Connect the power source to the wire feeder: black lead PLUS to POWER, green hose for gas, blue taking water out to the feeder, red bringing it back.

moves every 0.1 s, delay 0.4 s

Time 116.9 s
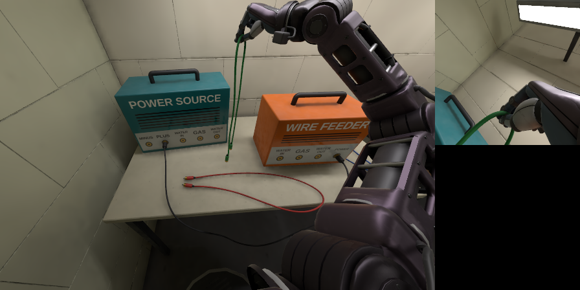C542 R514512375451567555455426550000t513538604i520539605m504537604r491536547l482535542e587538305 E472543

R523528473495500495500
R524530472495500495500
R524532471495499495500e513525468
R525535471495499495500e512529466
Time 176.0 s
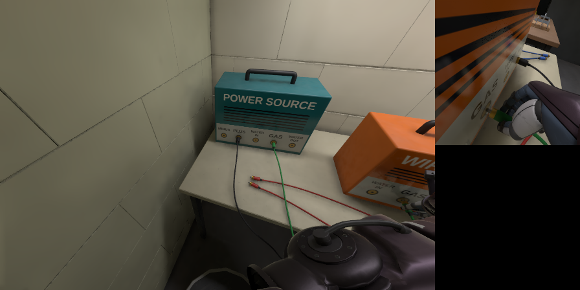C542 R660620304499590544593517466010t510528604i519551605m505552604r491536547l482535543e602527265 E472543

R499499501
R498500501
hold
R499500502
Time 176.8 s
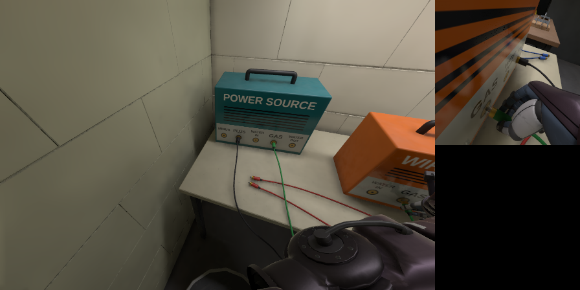C542 R660620304499590544593517466010t512528604i520550605m505551604r491536547l482535543e603527265 E472543

hold
hold
R497499500
R496499496
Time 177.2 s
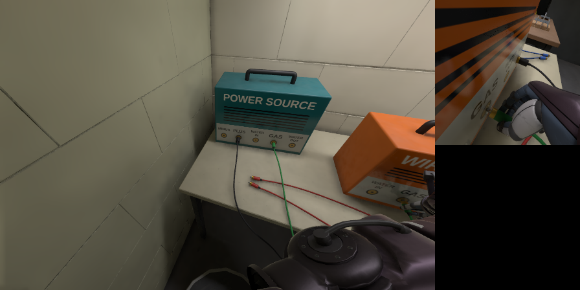C542 R660621305499590544593517466010t511528604i520550605m505551604r491536547l482535543e603527266 E472543

R495499493
R495500491
hold
R497499497t502522491i497485494m499496498
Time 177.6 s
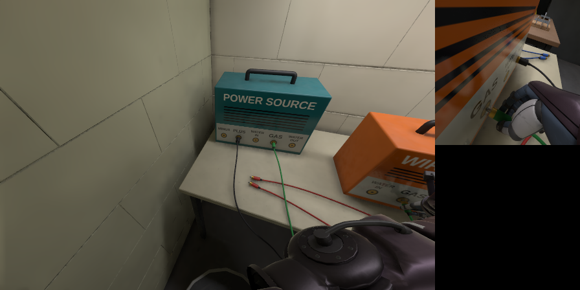C542 R660621304499590544593517466010t513528604i520550605m505551605r491536547l482535543e603527265 E472543

hold
hold
Rt501522491m500496498
R499502501
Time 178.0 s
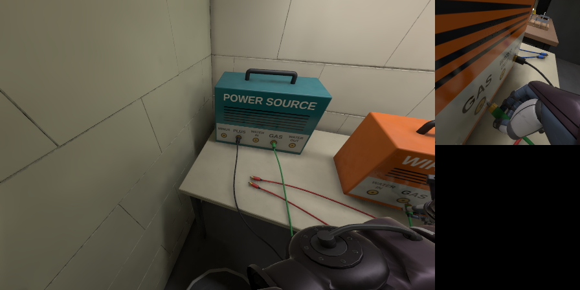C542 R659621301499590544593517466010t518528604i521551606m505549604r491536547l482535543e603527261 E472543

R498506503499500501500
R498508506t501522492
R500507509499500500500
R501504509499500500500
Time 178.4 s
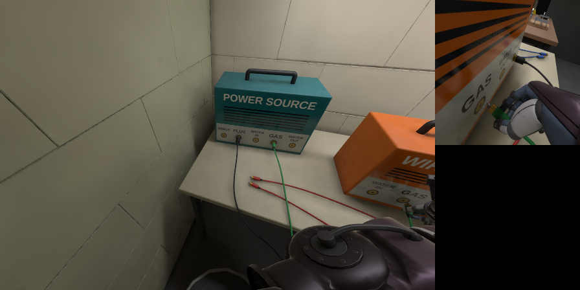C542 R658621301499590544593517466010t517528604i521551606m505550604r491536547l482535543e603527261 E472543

R501501507t501521492
R500499506
R499498505
R499496504
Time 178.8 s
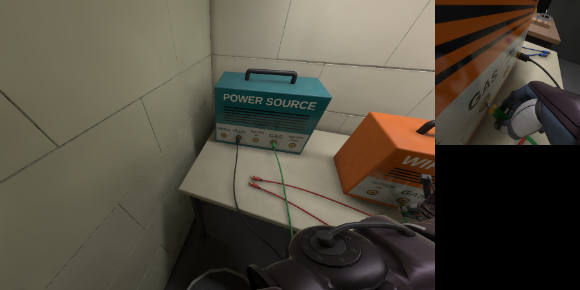C542 R659624304498590543592518466010t516528605i521551606m505550604r491536547l482535543e603529264 E472543

R499492502
R499489501
R499487501
R499490501e497493504
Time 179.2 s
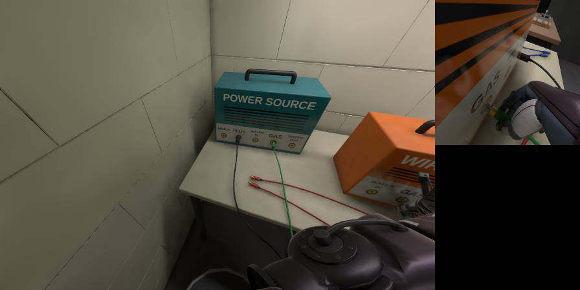C542 R659624305498591542592518466010t513528605i521551605m505551605r491536547l482535543e603530268 E472543

R498495501e498497504
R498499501
hold
hold
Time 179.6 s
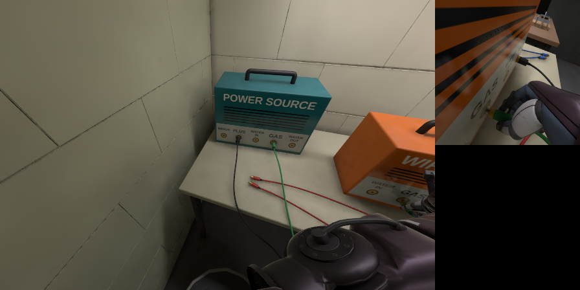C542 R660620304498591542592518466009t512528605i521551605m505550604r491536547l482535543e602527267 E472543

Rt506521492
hold
hold
hold
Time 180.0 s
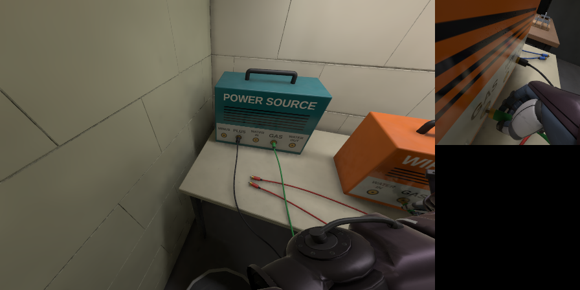C542 R660620304498591542592518466009t512528605i521551605m505550604r491536547l482535543e602526268 E472543

R499498500
R499497500
hold
R499498501
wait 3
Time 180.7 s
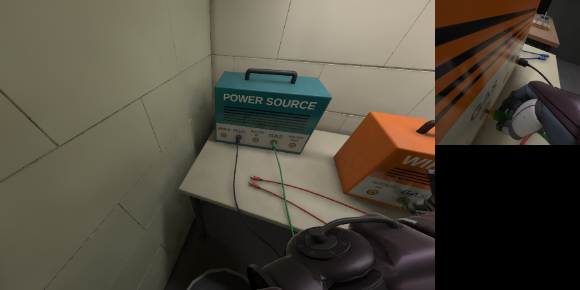C542 R660619304498590543592518466009t512529605i521551605m505550604r491536547l482535543e601525268 E472543

R498499501
R497498501
Rt507521491i496485494
R497498501
R498498501
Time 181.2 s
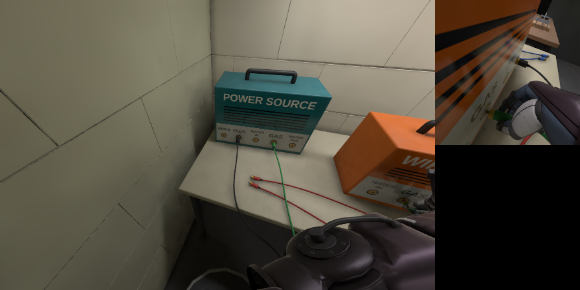C542 R660619304498590543592518466009t512529605i521551605m505550604r491536547l482535543e601525268 E472543

hold
R499499501
hold
hold
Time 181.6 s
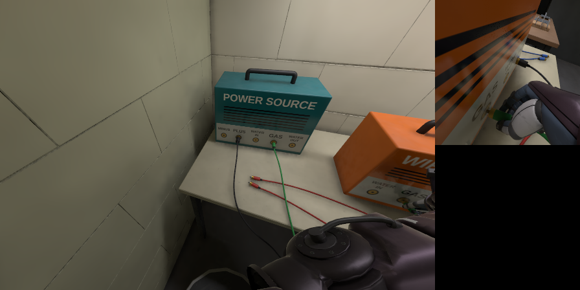C542 R660618304498590543592518466009t513529604i520551605m505550604r491536547l482535543e601525268 E472543

hold
R497499501
hold
R497499501
R498499502
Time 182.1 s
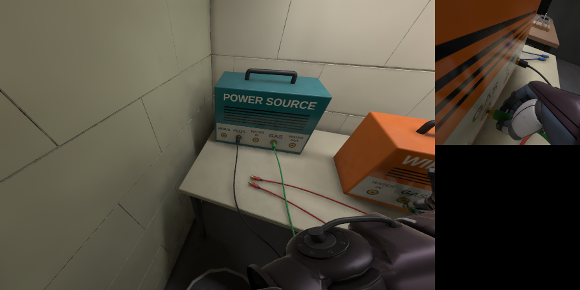C542 R660618304498590543592518466009t513529604i519551606m505550604r491536547l482535543e601525268 E472543

Rt504520492
hold
R498500502
hold
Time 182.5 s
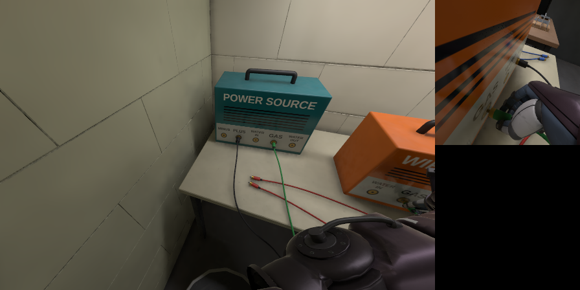C542 R659618304498590543592518466009t514529604i519552606m505550604r491536547l482535543e601524268 E472543

hold
Rt506533482i497477489m500489495r500500501
Rt509546465i496469482m499480489
R498502504t510548459i495467480m499478487
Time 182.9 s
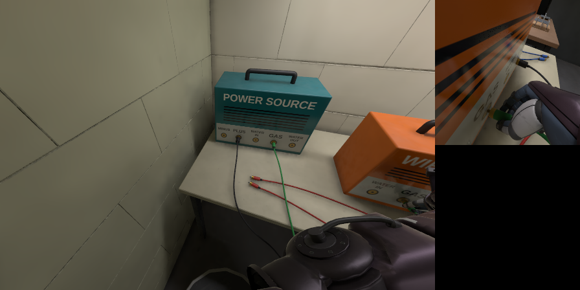C542 R660618305498591543592518466009t513529604i519552606m505550604r491536547l482535543e601524268 E472543

R498504506i495466479
R497505507r500500499
R497504509t511547459i494468482m499477483
R498500510t511541463i494468482m499484488
R498497511
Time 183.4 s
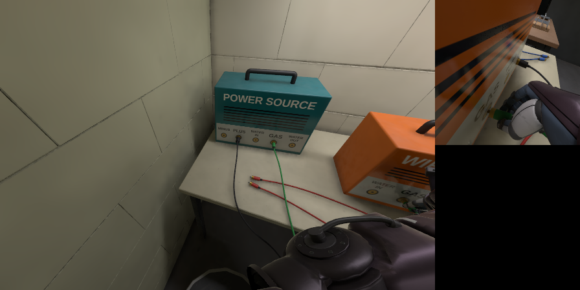C542 R660618305499591542592518466007t512531604i520552606m505549604r491536548l482535543e601525268 E472543

R498498513
R499498515
R499498516
R499498517
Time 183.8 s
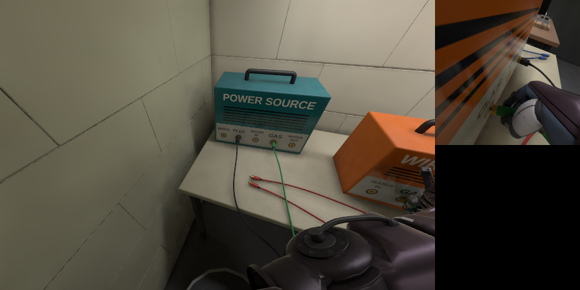C542 R659620307498591541592517465000t511538601i520551606m504541600r491536547l482535543e601526271 E472543

hold
hold
hold
R497500511t509537470i494470484m499487491l500500499
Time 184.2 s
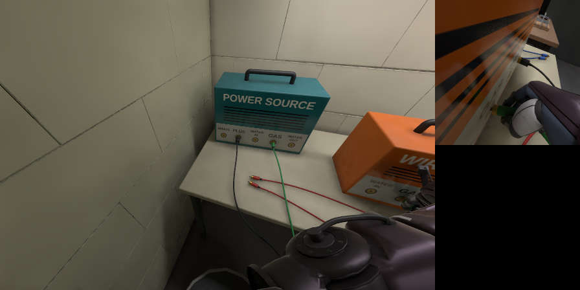C542 R659620308499591541592517465000t511539601i520551606m504541600r491536547l482535543e601527273 E472543

R496502507t508532478i495473487m500490494
R496502505t506526484i496477490m500493496
R496501503t505523488i496479492m500495498
Rt504520490i496481493m501497499
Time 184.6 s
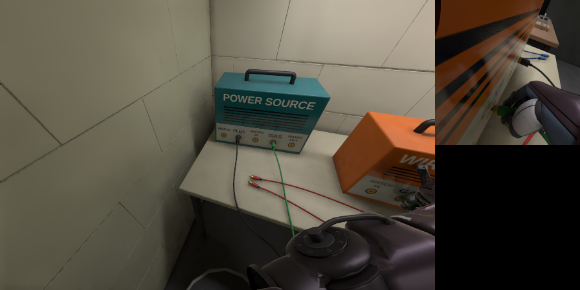C541 R659620308499591541592517464000t511539601i520551606m504541600r491536547l482535543e601527273 E472543

R497500505t503518491i495481493m501498499
Rt503518491
Rt503517492i499483494m500498499
Rt503516493
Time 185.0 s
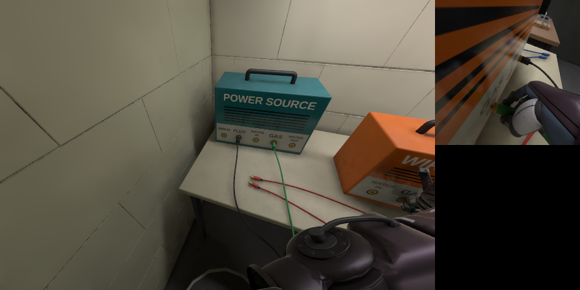C542 R659621306499591542592517465000t513539602i523552606m504540601r491536547l481535542e601527270 E472543

R498499502
R497499499t502516493i497484494m500498499
R494497494500499499500
R490494487500498499500
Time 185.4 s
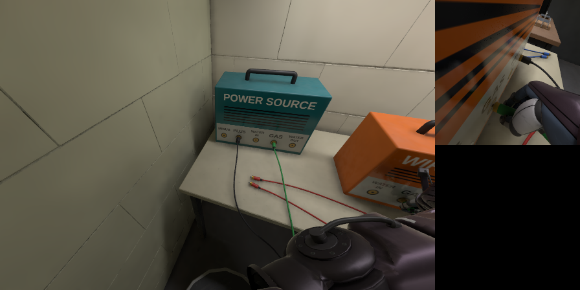C542 R658621306498591542592518465000t513538602i520551606m504541601r491536546l481535542e602527269 E472543

R482487479499496499500
R474479475498494499500t501513493e496480462
R466473477496490499500t500507497i499491497m500501500e490473463
R458470482494487499500t501509496m500499500e484467470
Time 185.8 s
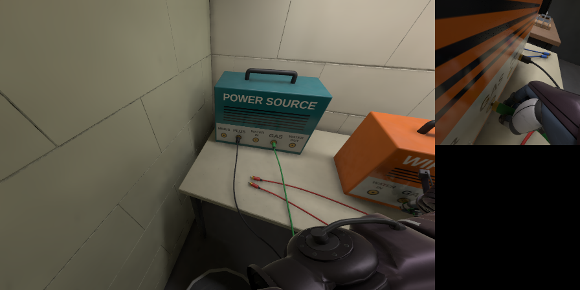C542 R657621304498591542592517466000t514538603i520551607m505541602r491536546l481535542e601526266 E472543

R452471493492483498500t501511495i498490496m500498499e482467482
R448476507491480497500t501513494i498489496m500497499
R447484522490478497500
R447493536490477496500
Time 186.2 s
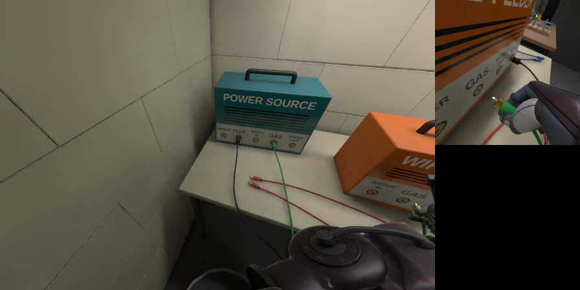C542 R646612295496592539596515475000t514540602i520546605m505542602r491536547l481535542e600518252 E472543

R452501545491477495500t501513494m500497499
R459507547492479495500i497489496
R468513546494483496500m500497498
R478518544496487496500i496489495
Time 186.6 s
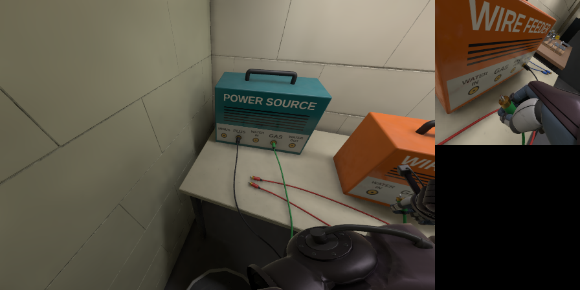C542 R629604298492596527600509498000t514541602i521545605m505542602r491536547l481535542e594507249 E472543

R486523543497490497500t502514493i496489495m500497498e507528539
R491525542498493498500
R494526539499494498500
R495526535499495498500
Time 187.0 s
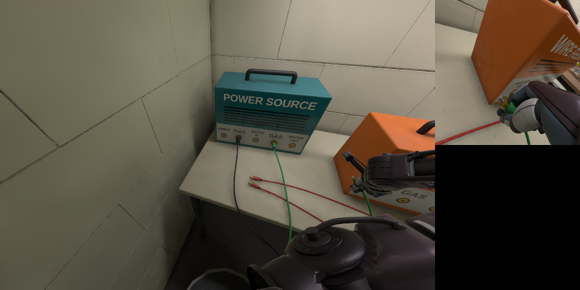C542 R611608318493599512596503528000t514541602i522545606m505541602r491536547l481535542e595509263 E472543

R496526529499495498500e502531525
R497525522
R498523513500498499500
R499519506
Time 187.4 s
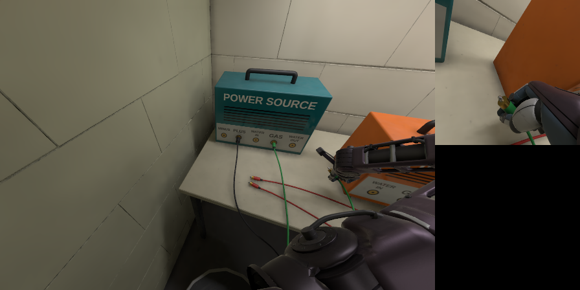C542 R608618334495600508593501538000t514541602i521545605m505541602r491536547l481535542e597521277 E472543

R499514502
R499509500t503514493
R499505499i496489495
hold
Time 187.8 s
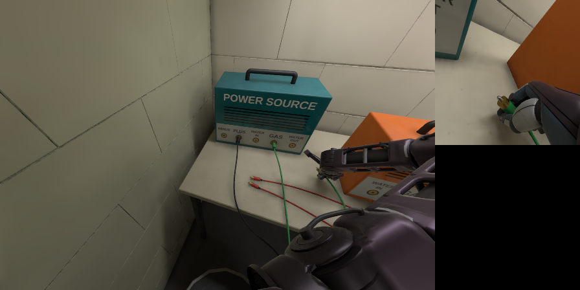C542 R607628342496600506591501541000t514541602i521545605m505541602r491536547l481535542e598533286 E472543

hold
R499500500
hold
Rt502510495i498491496m499498499
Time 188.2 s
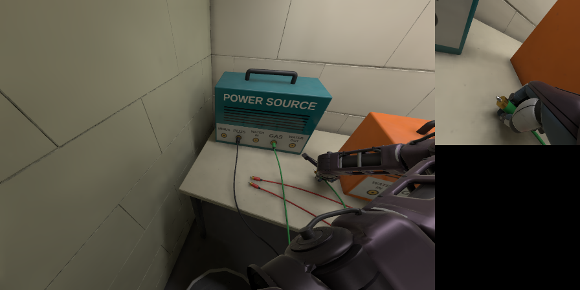C542 R607632343497600506591500541000t514541602i520545605m505541602r491536547l481535542e598537287 E472543

Rt501504499i499497499m500499500
Rt500499500i500501500m500501500
Rt500497500i500503500m501503500
Rt500495500i500504500m501505500
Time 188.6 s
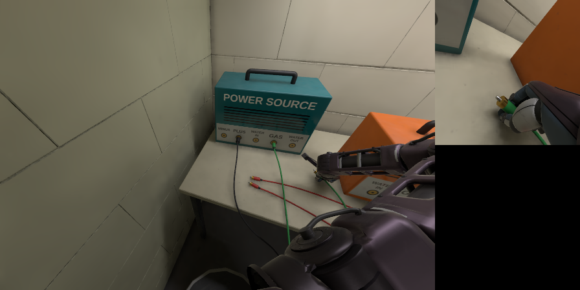C542 R607633343497600506591500541000t514541602i520545605m505541602r491536547l481535542e598537287 E472543

Rt499484501i500511499m501512502r500499504l501498502
Rt498484502i500509500m501513503r500499503l501499504
Rt498487502m500510503r500498506
Rt499493501i500502500m499505501r500499503l500499505
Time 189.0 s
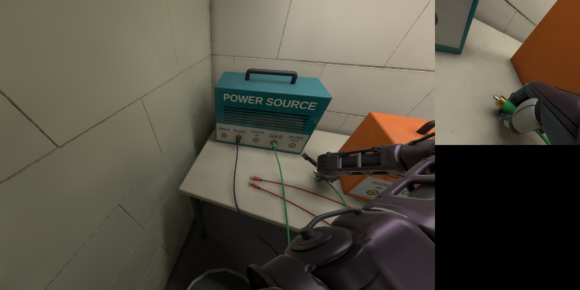C542 R607633343497600507591500541000t515540602i520549606m505543602r491536547l481535542e598537287 E472543

Rm499503501
Rr500500502l500499503
Rt500499500
hold
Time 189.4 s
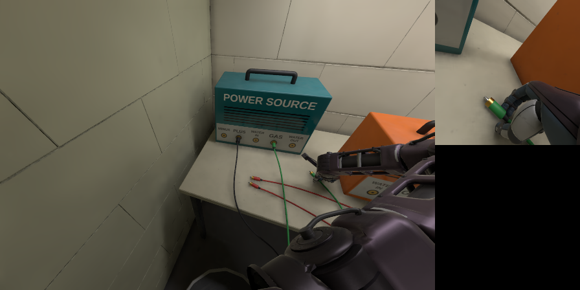C542 R607633343497600507591500541020t513524604i520558606m506556605r491534551l482534546e598537287 E472543

Rr500500502
hold
hold
R499499499m500502500
R499494499
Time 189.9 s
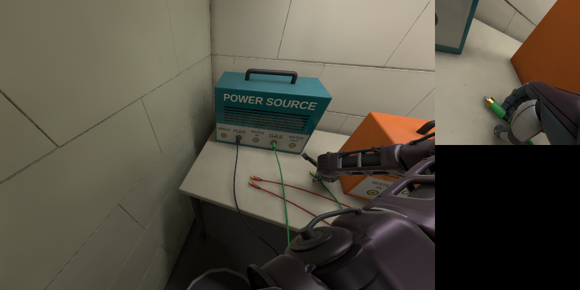C542 R607632343497600507591500541023t513521604i520558605m505557605r491534554l482532549e598537287 E472543

R500488497m500501500
R500480495500500499500
R501474493m500499500
R502469492
R503470491
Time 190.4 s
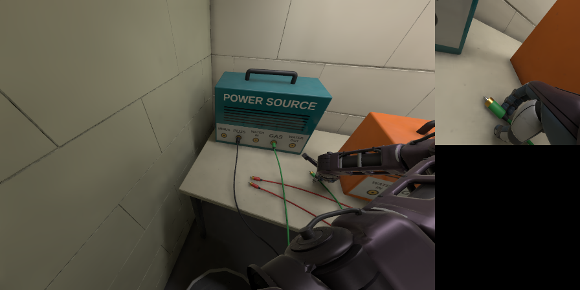C542 R607632342497600506591500541024t513521604i520558605m505559605r491534555l482532549e598536287 E472543

R502476492
R502483495
R500491498
hold
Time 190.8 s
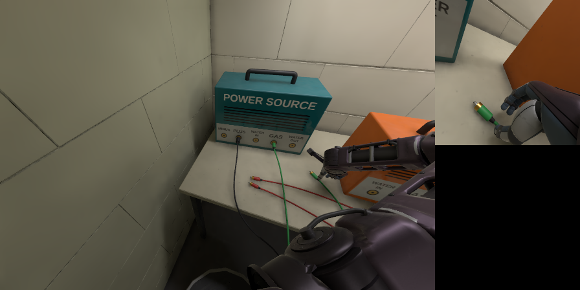C542 R608622340497600507591500541024t513521604i520558605m505558605r491534555l482532549e598528283 E472543

hold
hold
R498509505500501500500t500502500i500498500m500499500
R496520512500503500500t501509498i500495499m500496499r500500499l501501499
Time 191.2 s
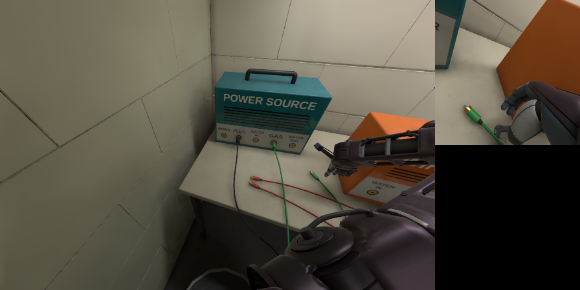C542 R609615338497600507591500541024t513521604i520558605m505558605r491534555l482532549e597521280 E472543

R495530517500504500500t500504500i500498500m500498500r501500500l501501500
R495533518500504500500t500498500i500501500m500500501r500500501
R496530514t499495501r500500501l500500501
R497524508m500501500
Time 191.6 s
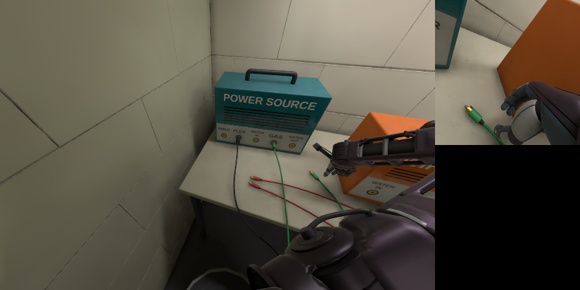C542 R609617339497600506591500540022t513522604i520557605m505557605r491534555l482532549e597522281 E472543

R498516503501501499500
R499509500
R499504499
hold
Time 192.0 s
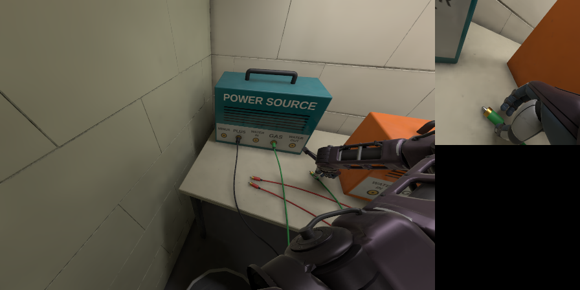C542 R607630345497600506593500536021t513523604i520557605m505557606r492534556l482533550e598536287 E472543

Rm500501501
hold
hold
Rt500504500i500496500m500496500
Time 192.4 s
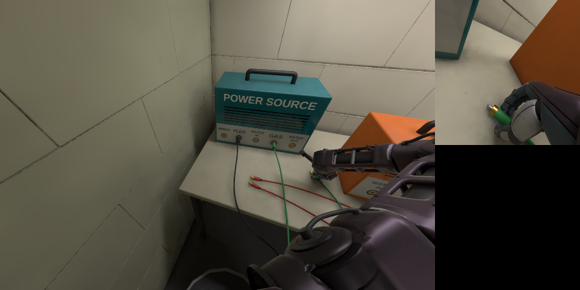C542 R608633346498600507593499536022t513522604i520557605m505556605r492534556l482533550e598540289 E472543

R499501499
Ri500495500
Rt500504500i500495500m500496501
Rt500504500i500495500m500496501
Rt500504500i500497500m500496501
Rt500499500i500501500
Rt500509498i499496499m500497499r500500499
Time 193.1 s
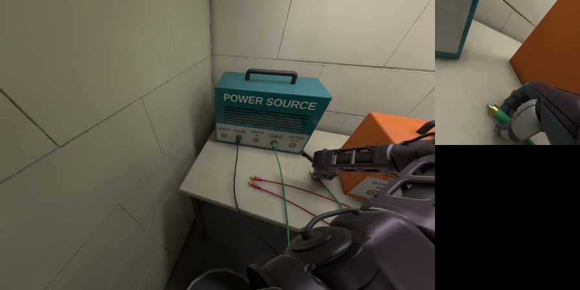C542 R608633346498600507593499536016t513524604i520553605m505553605r492534556l482533550e598540289 E472543

Rt501517494i498492497m499494497r500500497l500500498
Rt502523491i498489496m499492495l501500498
Rt502521492
Rt502521492i499489496m500491496r500500498l501500498
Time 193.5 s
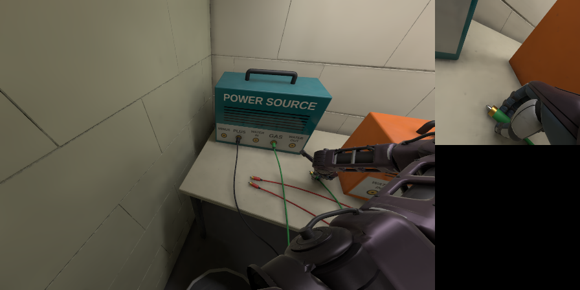C542 R608632346498600507593499536014t513524605i520551606m506550606r492534556l482533550e598540289 E472543

R499496499r500500498
R499488497r500500498l500500498
R499477490500501501500
R500469479501502501500m499490496r500500498l500500498
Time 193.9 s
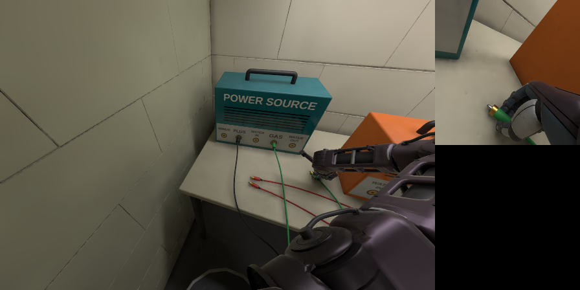C542 R608633346498600507593499536010t513527604i519550605m505550604r492534553l482533548e598540289 E472543

R501464466501504502500
R502461455502505502500
R503459447502506503500t503520492r500501498l500501498
R503459442502507503500
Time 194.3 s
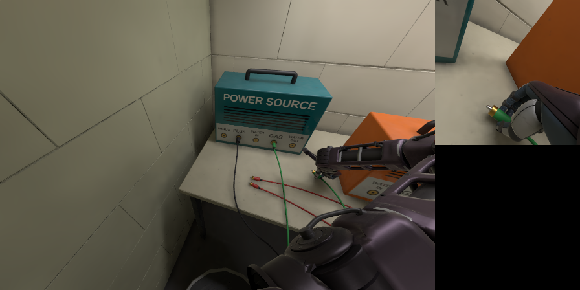C542 R607627343497600507594500535010t512527604i521550605m506550605r492534551l482533546e598536287 E472543

R507462440503508503500
R513467441504510504500
R519476447504511504500r499501499l500501500
R524485456504512504500e487484465
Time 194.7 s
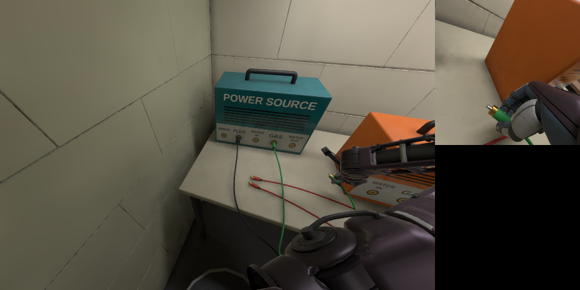C542 R609611325495599511596502528010t513527604i521550605m506550605r492534549l482534544e596516275 E472543

R528491463505512504500e485484488
R535495464506515504500e487486505
R542499462507517504500e497496501
R545506468508518504500e510512490
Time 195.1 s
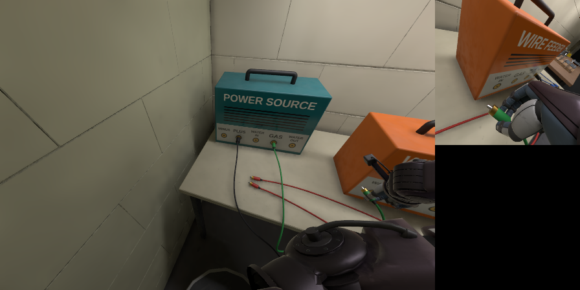C542 R615599302492598518599506514010t513527604i521550605m506550605r492535548l482535543e590501254 E472543

R543513478508516503500e519523487
R537520495506512502500e523530495
R531527511504509501500e525534506
R527531522503507500500e526539513
